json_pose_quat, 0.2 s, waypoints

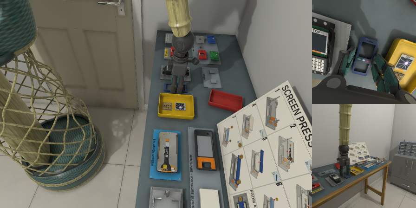R 680 -358 26, -1 0 -100, -47 -88 0, 55. Base. Camera 303 -920 680, 28 58 -77, 91 -41 3
{"arm": {"position": [0.680, -0.358, 0.026], "rotation": [0.001, 0.970, -0.245, -0.003], "gripper": 0.055}, "base": [0.000, 0.000, 0.000]}

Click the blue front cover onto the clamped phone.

{"arm": {"position": [0.680, -0.358, 0.020], "rotation": [-0.001, 0.970, -0.245, 0.001]}, "base": [0.001, 0.000, 0.000]}
